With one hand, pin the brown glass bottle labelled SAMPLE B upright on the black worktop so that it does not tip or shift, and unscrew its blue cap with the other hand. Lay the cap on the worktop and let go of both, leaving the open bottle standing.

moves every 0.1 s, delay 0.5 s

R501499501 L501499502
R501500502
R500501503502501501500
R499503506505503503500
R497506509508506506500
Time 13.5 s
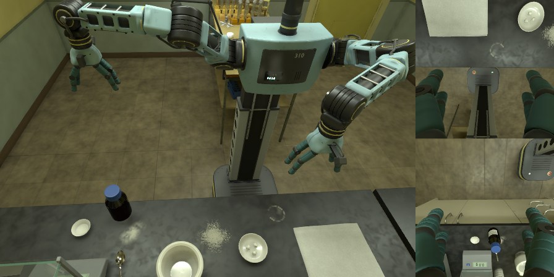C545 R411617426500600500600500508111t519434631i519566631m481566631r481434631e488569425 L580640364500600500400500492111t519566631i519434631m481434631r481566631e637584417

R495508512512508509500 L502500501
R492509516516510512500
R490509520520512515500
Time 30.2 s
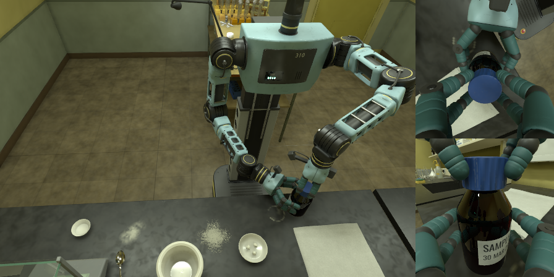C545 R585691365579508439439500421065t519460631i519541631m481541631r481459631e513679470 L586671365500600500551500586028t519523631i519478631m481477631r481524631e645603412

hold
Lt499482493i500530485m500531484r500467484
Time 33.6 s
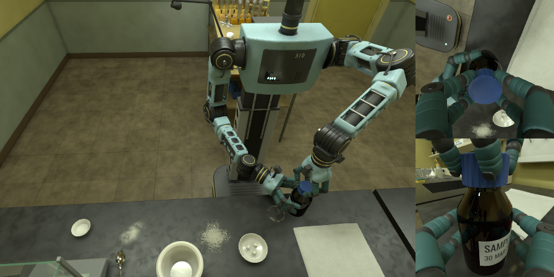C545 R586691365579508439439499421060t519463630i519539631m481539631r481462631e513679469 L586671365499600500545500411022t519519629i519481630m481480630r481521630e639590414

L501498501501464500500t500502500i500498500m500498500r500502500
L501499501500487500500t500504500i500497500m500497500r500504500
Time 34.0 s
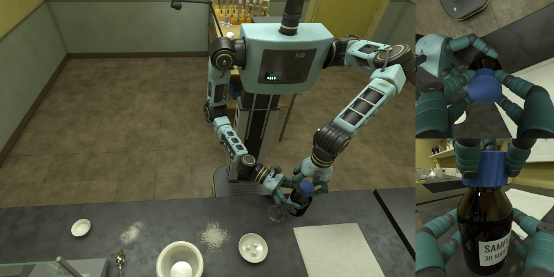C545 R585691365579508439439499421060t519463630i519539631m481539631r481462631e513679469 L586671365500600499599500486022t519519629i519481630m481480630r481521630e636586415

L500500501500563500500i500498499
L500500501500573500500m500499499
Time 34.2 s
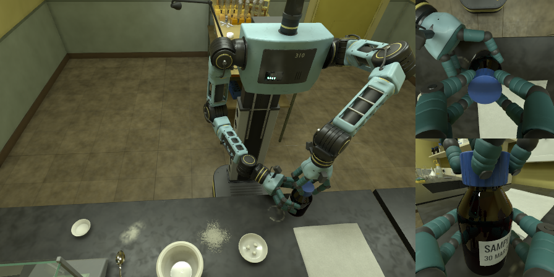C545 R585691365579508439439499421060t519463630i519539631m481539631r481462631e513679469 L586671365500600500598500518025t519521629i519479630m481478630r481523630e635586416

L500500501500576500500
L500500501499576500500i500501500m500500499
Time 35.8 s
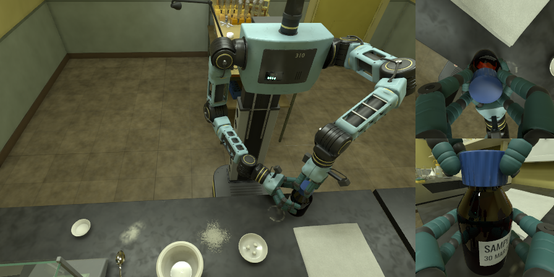C545 R586691365579508439439499421060t519463630i519539631m481539631r481462631e513679469 L586670365500600500420500440029t518523631i519478631m481477631r481524631e643597413

L500498501500428500500t499471485m500541473
L501498501500427500500e493489502
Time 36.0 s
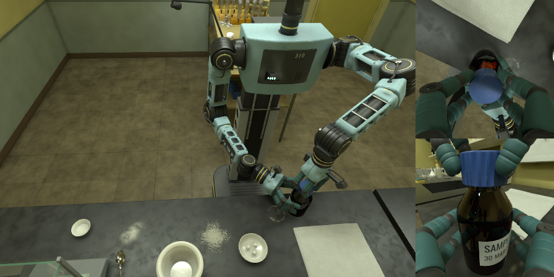C545 R586691365579508439439499421060t519463630i519540631m481539631r481462631e513679469 L586670365499600500418500442030t519525631i519478631m481477631r481525631e643597413

L501498501500427500500
L501498501500427500500
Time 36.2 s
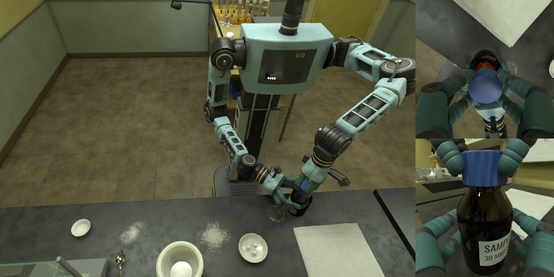C545 R586691365579508439439499421060t519463630i519540631m481539631r481462631e513679469 L586671365499600500439500421024t519521630i519481630m481481630r481522631e643596413

L501498501501427500500
L501498501501428500500
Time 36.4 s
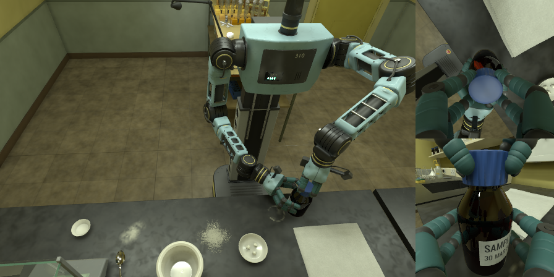C545 R585691365579508439439499421060t519463630i519540631m481539631r481462631e513679469 L586671365499600500476500403023t520520630i519481630m481482630r481521630e642595413

L501498501501428500500
L502498501500427499500
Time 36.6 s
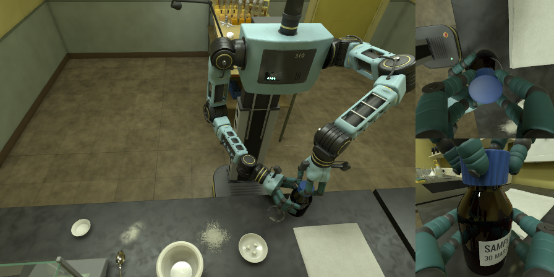C545 R585691365579508439439499421060t519463630i519540631m481539631r481462631e513679469 L586671365499600500518500402023t520520630i519481630m481481630r481521630e641592414

L502497501500433499500
L501494502500445500500
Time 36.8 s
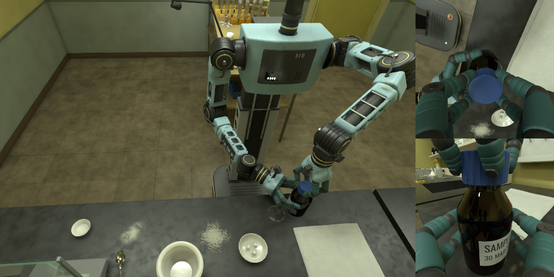C545 R586691365579508439439499421060t519463630i519539631m481539631r481462631e513679469 L586670365499600500557500418023t520520630i519481630m481481630r481521630e640591414

L501494501500462500500
L502495502500479500500e495493502
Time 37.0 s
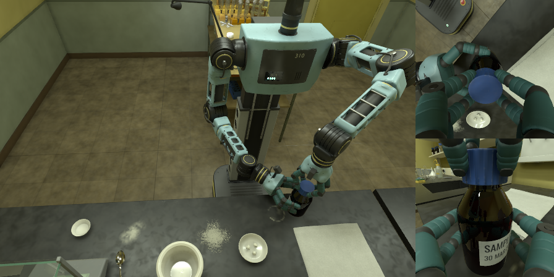C545 R586691365579508439439499421060t519463630i519539631m481539631r481462631e513679469 L586670365499600500579501439023t520520630i519481630m481481630r481521630e639590414

hold
hold
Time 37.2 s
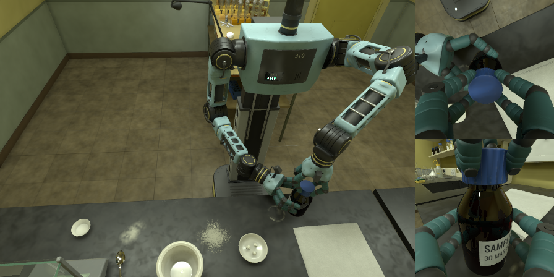C545 R586691365579508439439499421060t519463630i519539631m481539631r481462631e513679469 L586670365499600500599500487022t520520629i519481630m481481630r481521630e637588415

hold
hold
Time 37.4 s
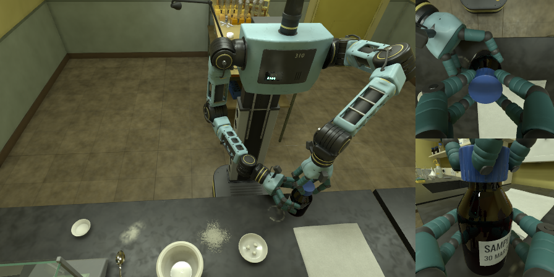C545 R585691365579508439439499421060t519463630i519539631m481539631r481462631e513679469 L586669365499600500598501519022t520520629i519481630m481481630r481521630e637586416

L501495501
L502490501
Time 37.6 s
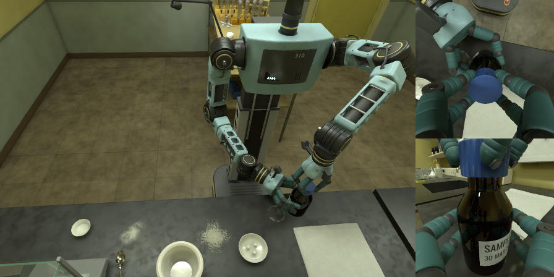C545 R586691365579508439439499421060t519463630i519539631m481539631r481462631e513679469 L586669365499600499595501530022t520520629i519481630m481481630r481521630e636585416

L503486501
L507486502501501500500
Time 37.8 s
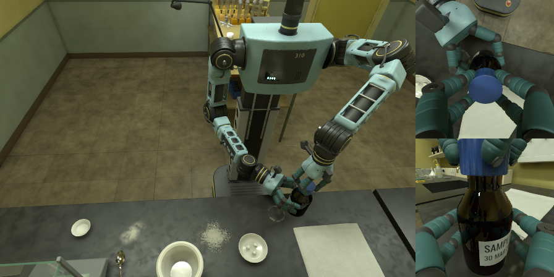C545 R585691365579508439439499421060t519463630i519539631m481539631r481462631e513679469 L586669365500600499595501531022t520520629i519481630m481481630r481521630e636585416

L524488503501505500500
L542492503500509500500
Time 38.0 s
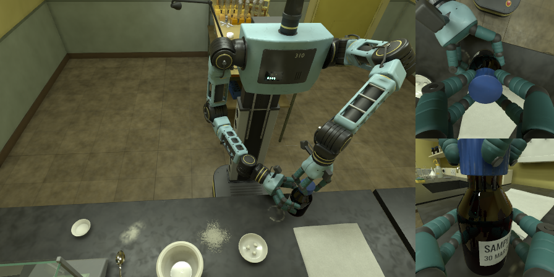C545 R585691365579508439439499421060t519463630i519539631m481539631r481462631e513679469 L586668365500600499595501531022t520520629i519481630m481481630r481521630e636585416

L556499503500512500500
L561508504500513500500e548502508
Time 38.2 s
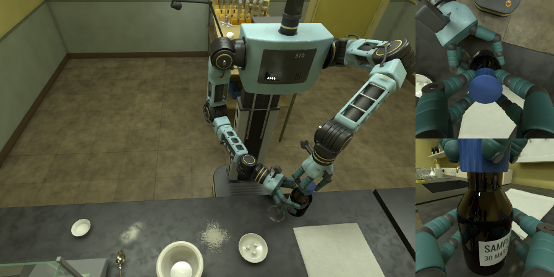C545 R585691365579508439439499421060t519463630i519539631m481539631r481462631e513679469 L586667365500600499595501531022t520520629i519481630m481481630r481521630e636584417

L557521504501513499500e546515505
L550532504501513499500e544527503
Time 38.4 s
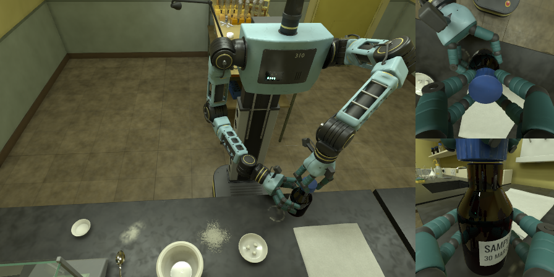C545 R585691365579508439439499421060t519463630i519540631m481539631r481462631e513679469 L587665365500600500595500531022t520520629i519481630m481481630r481521630e637583417

Rt500532492m500449479 L539545504500513499500e535537499
L528552503500513499500t498472487i501541472m501541473r501458473e524540496
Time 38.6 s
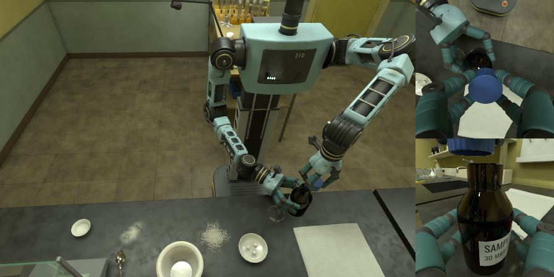C545 R585691365579508439439499421060t519463630i519540631m481539631r481462631e513679469 L592663366500600500596500527022t520520629i519481630m481481630r481521630e642581418

L517556502500513499500i501542472m501541473r501458473
L509554501500512500500i501542472m501541473r501458473e504536493
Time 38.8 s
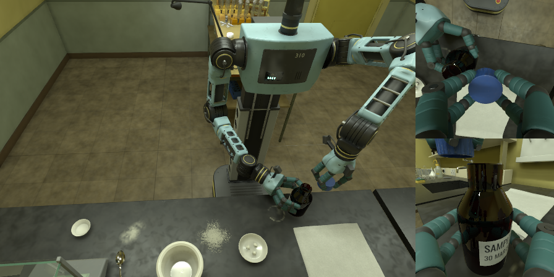C545 R586691365579508439439499421060t519463630i519540631m481539631r481462631e513679469 L603664366499600500598501519022t520520629i519481630m481481630r481521630e650581420

L504548501500510500500i501541472m501541473r501458473e500535493
L501540501499508500500i501541472m501541473r501458473e499529495
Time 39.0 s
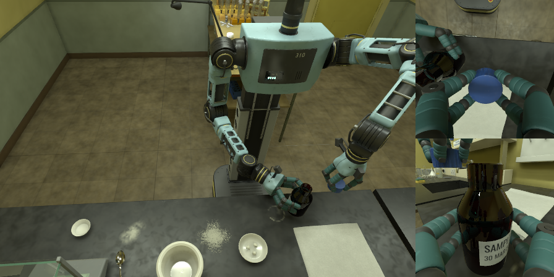C545 R586691365579508439439499421060t519463630i519539631m481539631r481462631e513679469 L613671367499600500600501510022t520520629i519481630m481481630r481521630e661588421

L500529501499506500500i501541472m501541473r501458473e497520496
L499520501499504500500i501541472m501541473r501458473e497515497
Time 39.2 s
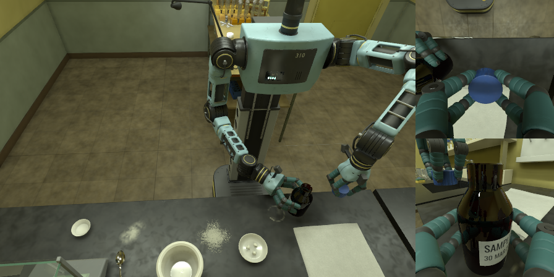C545 R586691365579508439439499421060t519463630i519539631m481539631r481462631e513679469 L618680368500600501600500502023t519520629i519481630m481481630r481521630e664594420

L499511501i501541472m501541473r501458473e497507498
Li501541472m501541473r501458473e499505499
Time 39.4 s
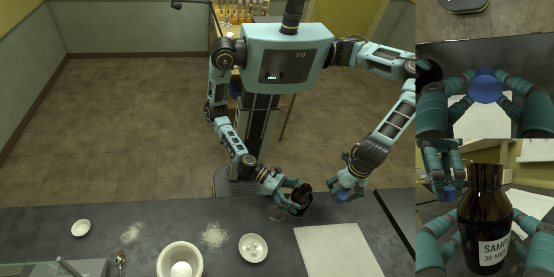C545 R586691365579508439439499421060t519463630i519539631m481539631r481462631e513679469 L620687368500600501600500496023t519520630i519481630m481481630r481521630e664597419

L499501501i501541472m501541473r501458473
Li501541472m501541473r501458473
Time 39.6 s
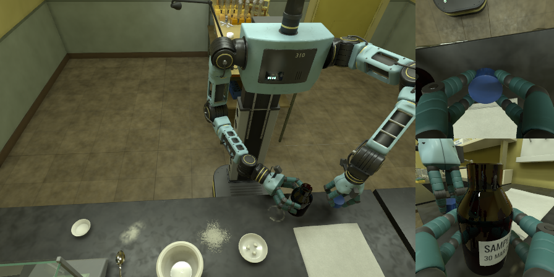C545 R586691365579508439439499421060t519463630i519539631m481539631r481462631e513679469 L620696368500600501600500490023t519520630i519481630m481481630r481521630e664604418

Li501541472m501541473r501458473
Li501541472m501541473r501458473
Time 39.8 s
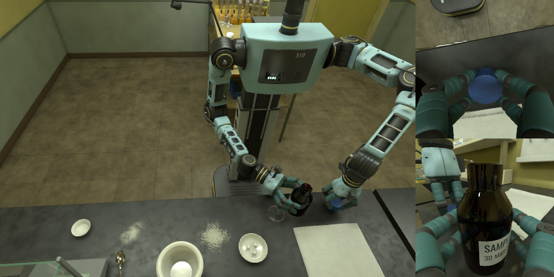C545 R586691365579508439439499421060t519463630i519539631m481539631r481462631e513679469 L620699368500600501599500488023t519520630i519481630m481481630r481521630e663606418

R499499501 Lt499485495i501524489m501523490r501476490
R498492501 Lt500500501i500500501m500500501r500499500
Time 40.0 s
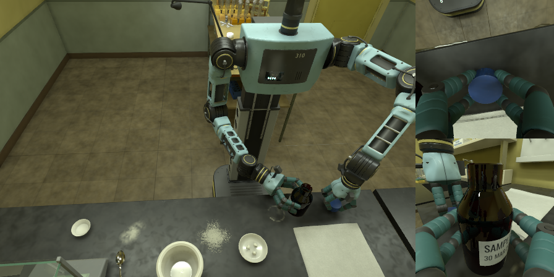C545 R586691365579508439439499421060t519463630i519539631m481539631r481462631e513679469 L620700368500600500599500488023t519520630i519481630m481481630r481521630e663606418

R494486501500501500500 Lt500502500i500498500m500498500r500502500
R488481500500502500500 Lt500504500i500496500m500496500r500504500
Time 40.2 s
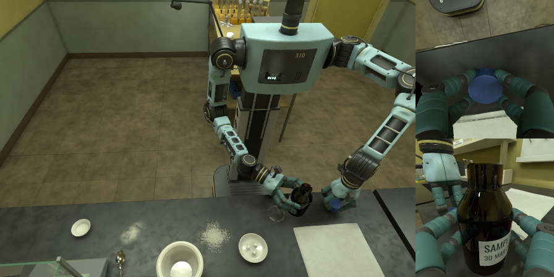C545 R586691365579508439439499421060t519463630i519539631m481539631r481462631e513679469 L620700368500600500599500488023t519520630i519481630m481481630r481521630e664606418

R477483499500505500500 L499497502t500507499i500492499m500492499r500506499
R466486498500508500500 L500495502t499508500i500491500m500490500r500507500
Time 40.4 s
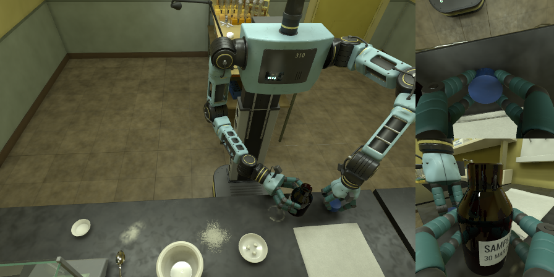C545 R586691365579508439439499421060t519463630i519539631m481539631r481462631e513679469 L620700368500600500599500488023t519520630i519481630m481481630r481521630e664606418

R454490496499511499500 L500485502t499509500i500490500m500490500r500508500
R442494494499513499500 L501470503t499504501i500494500m500494500r500505501
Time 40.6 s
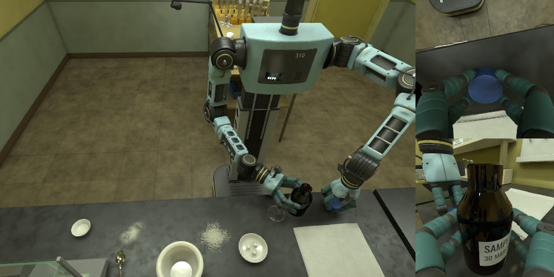C545 R586691365579509439439499421060t519463630i519539631m481539631r481462631e513679469 L620700368500600500599500488025t519521630i519480631m481480631r481522631e664606418

R434497493499515499500 L504455505t500504501i500494500m500495500r500506500
R430498493500516500500 L509447509r500504500
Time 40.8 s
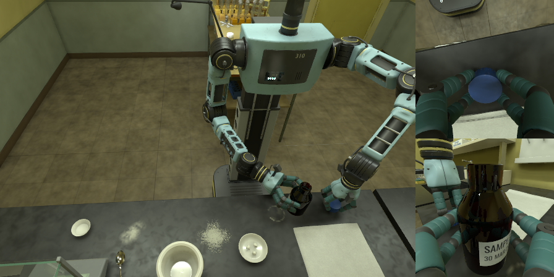C545 R583687365578509438438500422060t519463630i519539631m481539631r481462631e510679470 L620700367500600500599500488030t519524630i519477631m481478631r481524631e664606418

R429499493500517500500 L515445515t500504500i500495500m500495500r500505500
R429499494500517500500 L520447520
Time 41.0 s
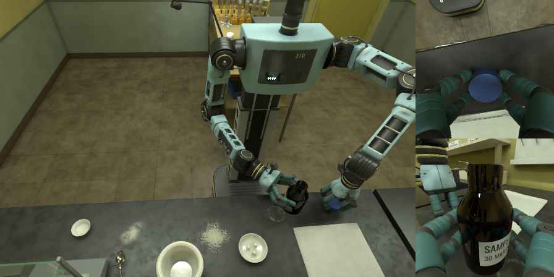C545 R579686364576509435435500424060t519463630i519539631m481539631r481462631e509679472 L620699368500600500599500488039t519528630i519473631m481473631r481527630e664606418

R429499494500517500500 L522454521t500505500i500495500m500494500r500505500
R429499495499517500500 L520465519
